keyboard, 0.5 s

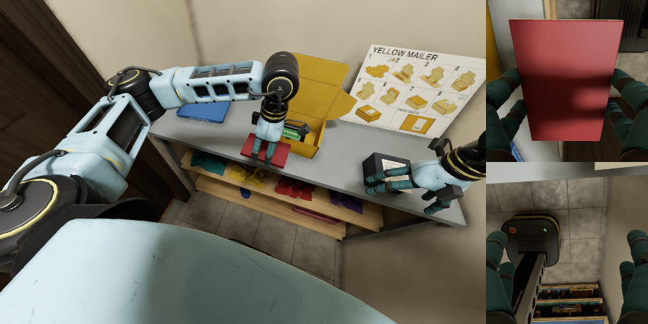R 398 394 149, 0 100 0, 93 0 -37, 112, tips 18 -66 131, 19 66 131, -19 66 131, -19 -66 131. L 69 394 292, 0 100 0, -37 0 -93, 78, tips 19 46 131, 19 -48 131, -19 -48 131, -19 46 131. Base. Head 22 58. Camera 1385, 0 85 53, 100 0 0

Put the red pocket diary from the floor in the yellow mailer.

R> w1 L> a1 w1 x15 B 110 27 -2.1
